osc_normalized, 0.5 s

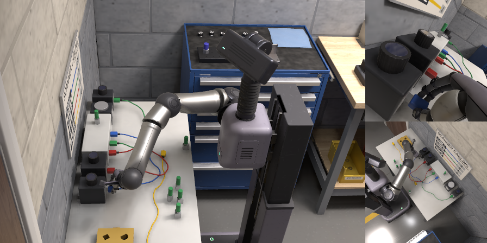R 513 89 52, 34 -3 -94, 1 -100 4, 14, tips 11 27 104, 20 53 105, 5 53 105, -9 36 47. Base. Camera 393 1214 1311, -8 -76 -64, -100 6 5

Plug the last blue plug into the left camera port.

[0.090, 0.016, 0.000, 0.007, -0.009, -0.104, 1.00, 0.000, 0.006, -0.003, 0.000, -0.006, -0.002, 0.000, 0.000, 0.000, 0.000, 0.000, 0.000, 0.000, 0.000, 0.000]
